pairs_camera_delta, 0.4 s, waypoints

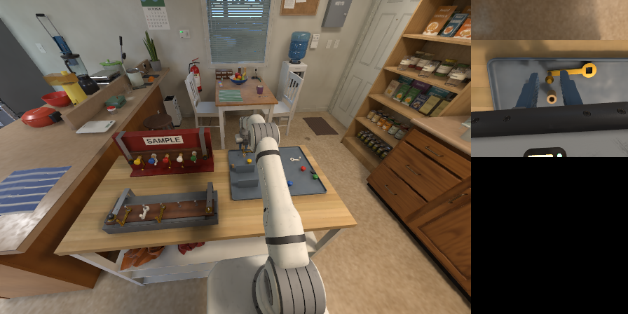R 52 -62 1067, -3 59 81, 98 -12 13, 30. Base. Camera 731, 0 -73 -68

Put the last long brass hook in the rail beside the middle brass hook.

position x=+0 y=+0 z=+0 rotation rx=-0.1 ry=+0.1 rz=+0.2 grip=-3 | base forward=+1 left=+0 turn_left=+0.0
